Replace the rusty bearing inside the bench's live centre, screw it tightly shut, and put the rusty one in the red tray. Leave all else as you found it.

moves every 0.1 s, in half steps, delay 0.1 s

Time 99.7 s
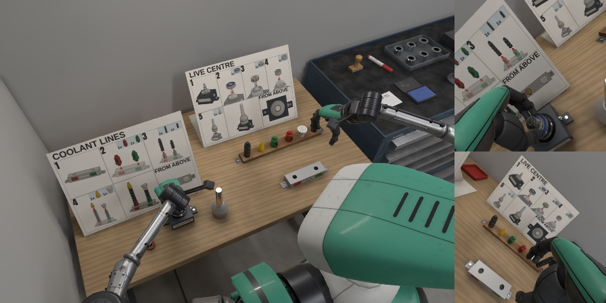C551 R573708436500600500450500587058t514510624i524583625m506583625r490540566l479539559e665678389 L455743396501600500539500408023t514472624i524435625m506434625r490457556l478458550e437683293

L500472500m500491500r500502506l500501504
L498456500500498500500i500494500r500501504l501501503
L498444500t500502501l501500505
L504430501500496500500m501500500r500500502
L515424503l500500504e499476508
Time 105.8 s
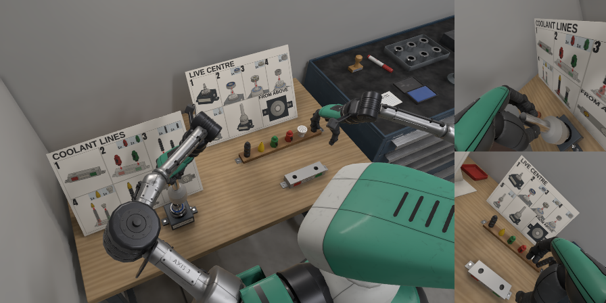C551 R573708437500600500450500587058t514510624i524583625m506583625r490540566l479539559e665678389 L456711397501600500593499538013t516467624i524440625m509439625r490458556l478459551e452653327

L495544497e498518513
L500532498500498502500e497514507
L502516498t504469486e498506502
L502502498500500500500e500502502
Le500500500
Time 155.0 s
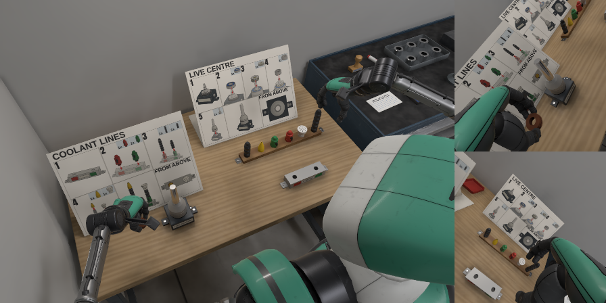C551 R573682436500600500450500587058t514510624i524583625m506583625r490540566l479539559e661663390 L433726370500600500492500400023t515472624i524433625m505434625r489457556l478458551e443658266

hold
L498498500500498500500
L492496503498494500500t502471489i498517495
L483490509496488501500m500513495
L470484514494482501500
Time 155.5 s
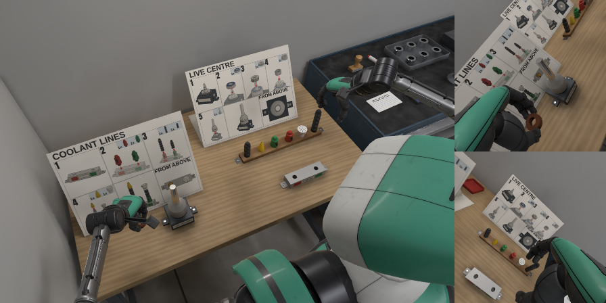C551 R573682436500600500450500587058t514510624i524583625m506583625r490540566l479539559e661663390 L432725370500600498496499400023t515472624i524433625m505434624r489457556l478458551e443658267

L459476520492476503500t502472490
L451466523488468502500t502473490i497516495m501513495e490502532
L445454524486460502500e487496541
L440440525486454501500t502475491i497515495m500512495e487490549
L437430524484450501500e488484555
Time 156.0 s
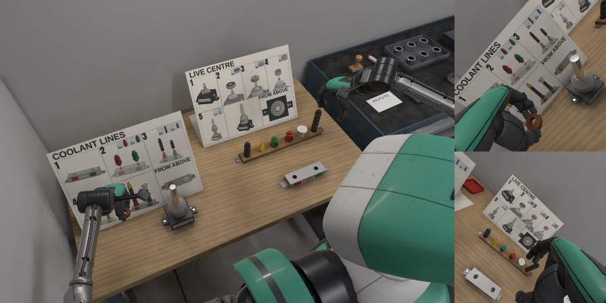C551 R573682436500600500450500587058t514510624i524583625m506583625r490540566l479539559e661663390 L419716376502599489526489404023t515472624i524433625m506434625r489457556l478458551e440658275

L438414519484446499500m500511495e488474559
L439398513483442497500m500512495e491464563
L444390506485440495500t502474491e499456563
L451384499485440495500e503448560
L458386493487444494500e508444553
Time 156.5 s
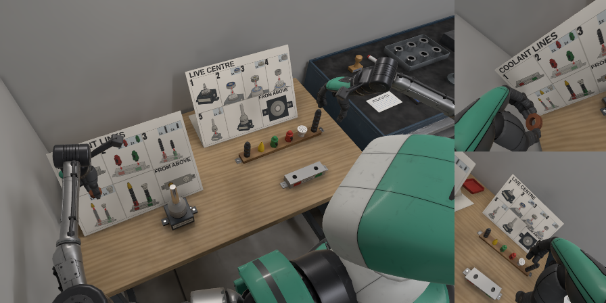C551 R573682436500600500450500587058t514510624i524583625m506583625r490540566l479539559e661663390 L405691378514597479567475430023t515472624i524433625m506434624r489457556l478458551e439649290

L467396488489452494500e511448547
L477414488493462495500
L488438488495472497500
L492462491496482499500
hold
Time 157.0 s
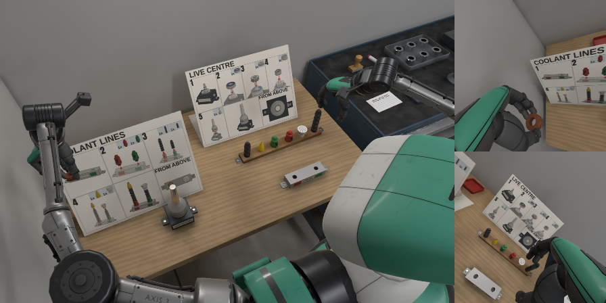C551 R573682436500600500450500587058t514510624i524583625m506583625r490540566l479539559e661663390 L401672375525595480584469455023t515472624i524433625m506434624r489457556l478458551e441640299

hold
L500500500
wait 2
L502498500 B500501499
B500503493
B501507483
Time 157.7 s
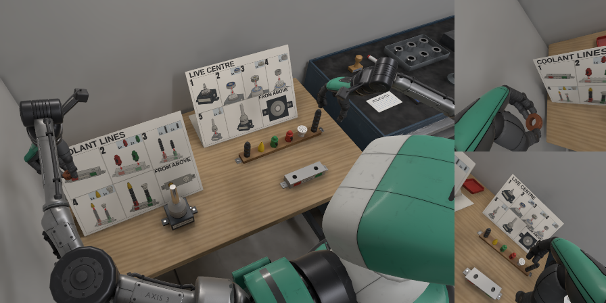C551 R573682436500600500451500587058t514510624i524583625m506583625r490540566l479539559e661663389 L401671376525595479584468456023t515472624i524433625m506434624r489457556l478458551e441640299

B502512472
B503517463
B503522454
B504526444
B505529436
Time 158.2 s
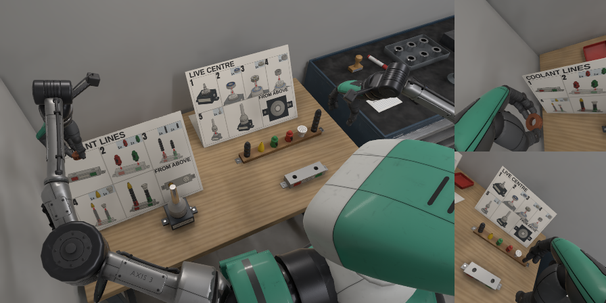C551 R582682431500600500463500593058t514510624i524583625m506583625r490540566l479539559e663663373 L403671396522595476577468444023t515472624i524433625m506434624r489457556l478458551e432640314

B506531429
B506534424
B507537418
B507538415
B507539413
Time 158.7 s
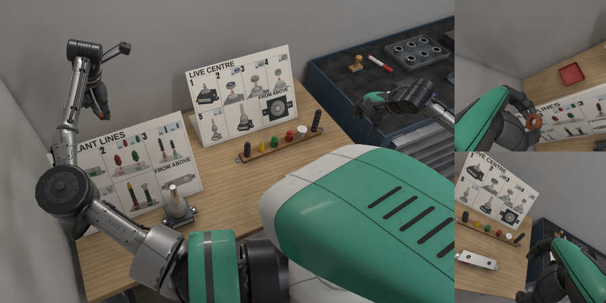C551 R597682419500600500490500599058t514510624i524583625m506583625r490540566l479539559e659663341 L415671433514595471559468426023t515472624i524433625m506434624r489457556l478458551e421640347

B507539413
B508540413
B508538415
B507537418
B506535423
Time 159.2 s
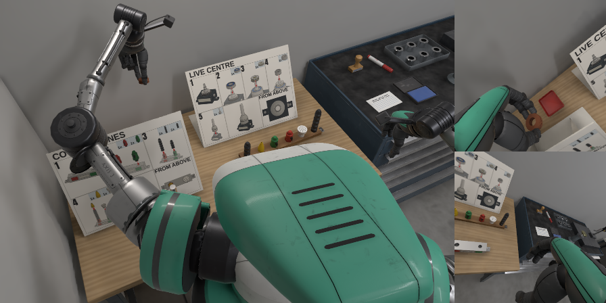C551 R608682401500600500519500598058t514510624i524583625m506583625r490540566l479539559e645663308 L438672469505595468534468412023t515472624i524433625m506434624r489457556l478458551e419640384

B506533428
B505529435
R502500500 B504525443
B503522452
B503518461
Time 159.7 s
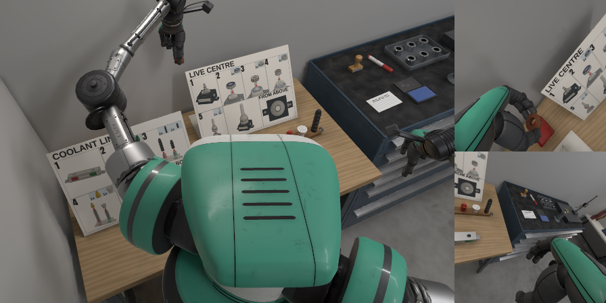C551 R613682387500600500540500592058t514510624i524583625m506583625r490540566l479539559e629663288 L462672489498595468514468406023t515472624i524433625m506434624r489457556l478458551e425640411

B502513471
B501508481
hold
hold
hold
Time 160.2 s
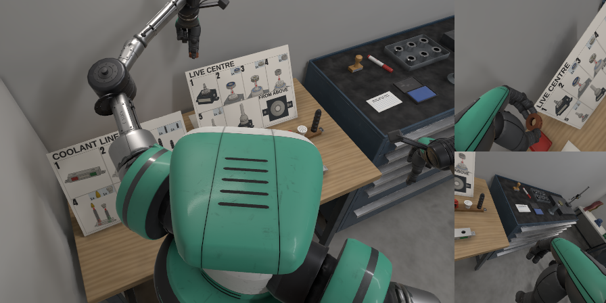C551 R614682382500600500546500589058t514510624i524583625m506583625r490540566l479539559e623663283 L469672494496595468509468406023t515472624i524433625m506434624r489457556l478458551e428640418

hold
hold
hold
L477512488504492501500
L457522473509482503500
